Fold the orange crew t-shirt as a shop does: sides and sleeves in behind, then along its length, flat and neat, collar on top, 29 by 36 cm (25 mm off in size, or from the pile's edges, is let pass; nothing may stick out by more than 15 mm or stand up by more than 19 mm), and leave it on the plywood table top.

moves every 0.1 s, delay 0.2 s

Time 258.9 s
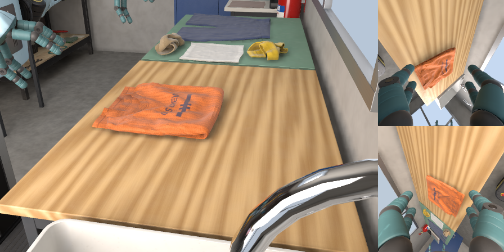C528 R417563443565573522424564512106t519439631i519561631m481561632r481439631e313554413 L453564588549572451572435477102t519559631i519441632m481441631r481559631e372555660

R499494500 L496492503
R499496501
hold
hold
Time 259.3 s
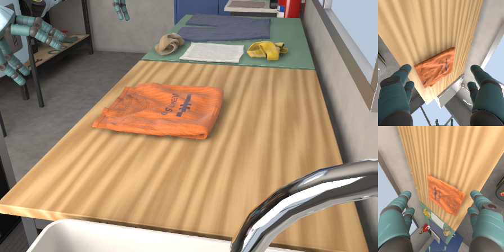C528 R417561443565573522424564512110t519437631i519563631m481563631r481437631e315555412 L452561589549572451573435477110t519563631i519437631m481437631r481563631e372555660

hold
hold
hold
hold
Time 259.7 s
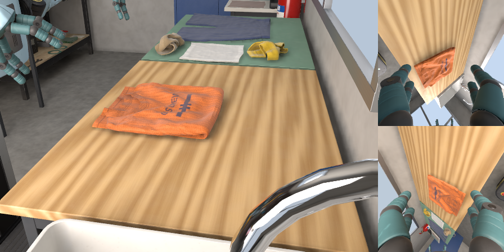C528 R417561443565573522424564512110t519437631i519563631m481563631r481437631e315555412 L452561589549572451573435477110t519563631i519436631m481437631r481563631e372555660

hold
hold
hold
hold
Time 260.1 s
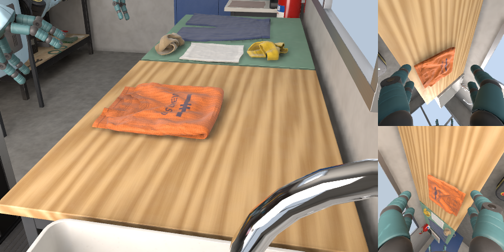C528 R417561443565573522424564512110t519437631i519563631m481563631r481437631e315555412 L452561589549572451573435477110t519563631i519436631m481437631r481563631e372555660

done
